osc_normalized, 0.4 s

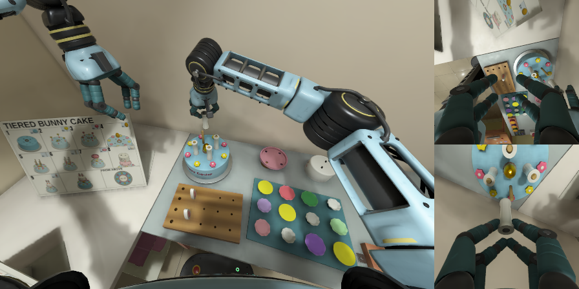R 583 47 255, 41 10 -91, -25 97 -1, 13, tips 19 -16 130, 19 14 131, -19 6 130, -19 -5 130. L 443 234 362, -8 -16 -98, 89 -46 0, 29, tips 19 23 131, 19 -22 131, -19 -22 131, -19 23 131. Base. Camera 133 1 578, 66 -1 -75, -1 -100 0

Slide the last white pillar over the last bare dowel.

[0.003, 0.029, -0.029, 0.000, 0.000, 0.000, 1.00, 0.000, 0.000, 0.000, 0.000, 0.000, 0.000, 0.000, 0.000, 0.000, 0.000, 0.000, 0.000, 0.000, -0.001, 0.000, 0.000, 0.000, 0.000, 0.48, 0.000, 0.000, 0.000, 0.000, 0.000, 0.000, 0.000, 0.000, 0.000, 0.000, 0.000, 0.000, 0.000, 0.000, 0.000]
